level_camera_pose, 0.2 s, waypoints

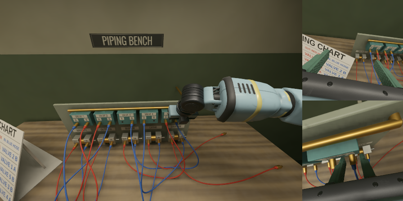R 126 334 388, -3 87 49, 100 1 4, 34. L -516 155 192, 9 55 83, 99 0 -11, 110. Base. Camera 1406, 0 49 87, 100 0 0
R531584347497587549600501504034 L371539298509555583599500489110 B500500500

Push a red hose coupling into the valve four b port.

hold
